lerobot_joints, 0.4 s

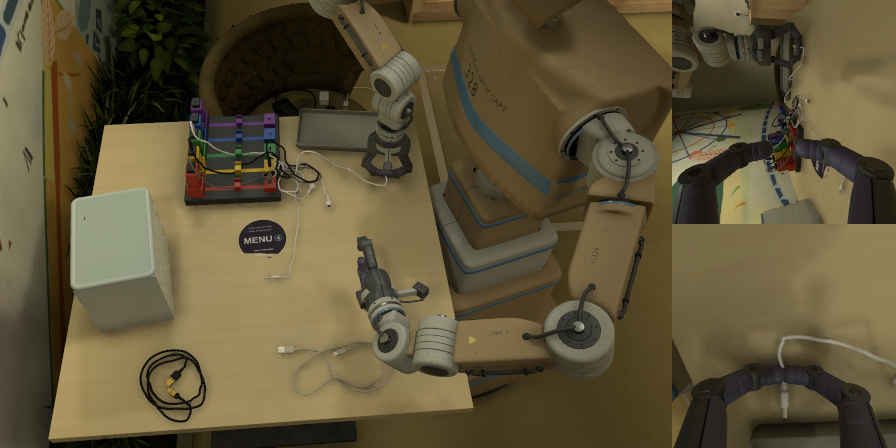R joints 105 -1 -118 121 -60 -4 -124, 256 -92 -2, 0 0 -100, 88 -47 0, 0, tips 0 -6 129, 0 5 129. L joints 79 53 -97 85 -22 56 51, 418 155 132, -9 -96 -26, 4 26 -97, 21, tips 0 19 130, 0 -18 130. Torso joints 398. Base. Camera 685 730 1124, -20 -53 -82, -94 34 1
{"right_j1.pos": 104.7, "right_j2.pos": -0.8, "right_j3.pos": -118.1, "right_j4.pos": 121.4, "right_j5.pos": -60.2, "right_j6.pos": -4.1, "right_j7.pos": -123.9, "right_grip.pos": 0, "right_thumb_x.pos": 0.0, "right_thumb_y.pos": -5.8, "right_thumb_z.pos": 128.6, "right_index_x.pos": 0.0, "right_index_y.pos": 4.7, "right_index_z.pos": 129.0, "left_j1.pos": 78.8, "left_j2.pos": 52.7, "left_j3.pos": -96.7, "left_j4.pos": 85.3, "left_j5.pos": -21.5, "left_j6.pos": 55.6, "left_j7.pos": 50.6, "left_grip.pos": 16, "left_thumb_x.pos": 0.0, "left_thumb_y.pos": 19.1, "left_thumb_z.pos": 130.1, "left_index_x.pos": 0.0, "left_index_y.pos": -18.0, "left_index_z.pos": 130.5, "t1.pos": 398.0, "forward.pos": 0.0, "left.pos": 0.0, "turn_left.pos": 0.0}

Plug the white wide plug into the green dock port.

{"right_j1.pos": 106.9, "right_j2.pos": -0.2, "right_j3.pos": -116.2, "right_j4.pos": 122.9, "right_j5.pos": -60.9, "right_j6.pos": -1.9, "right_j7.pos": -122.8, "right_grip.pos": 0, "right_thumb_x.pos": 0.0, "right_thumb_y.pos": 4.1, "right_thumb_z.pos": 122.7, "right_index_x.pos": 0.0, "right_index_y.pos": -10.3, "right_index_z.pos": 118.9, "left_j1.pos": 78.8, "left_j2.pos": 52.7, "left_j3.pos": -96.7, "left_j4.pos": 85.3, "left_j5.pos": -21.6, "left_j6.pos": 55.5, "left_j7.pos": 50.6, "left_grip.pos": 17, "left_thumb_x.pos": 0.0, "left_thumb_y.pos": 19.7, "left_thumb_z.pos": 130.0, "left_index_x.pos": 0.0, "left_index_y.pos": -18.9, "left_index_z.pos": 130.4, "t1.pos": 398.0, "forward.pos": 0.0, "left.pos": -0.1, "turn_left.pos": 0.0}
